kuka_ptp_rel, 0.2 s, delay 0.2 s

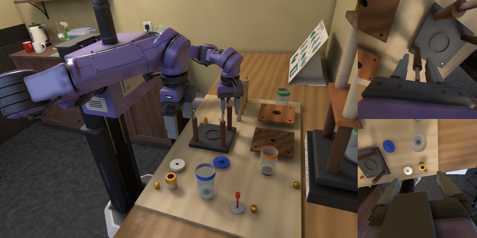R joints 136 61 60 111 -28 -115 83, 447 -268 263, 0 0 -100, 0 -100 0, 94. L joints 73 23 110 91 -58 -130 -141, 511 56 124, 0 0 -100, -95 -33 0, 42. Torso joints 716. Base. Camera 696 -769 627, -38 76 -53, 92 39 -10

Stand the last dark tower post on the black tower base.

R: PTP_REL {A1 -0.02, A2 -0.16, A3 0.02, A4 -0.07, A5 0.04, A6 0.02, A7 0.05}
L: PTP_REL {A1 6.54, A2 2.10, A3 -1.51, A4 0.18, A5 7.62, A6 -1.96, A7 8.67}
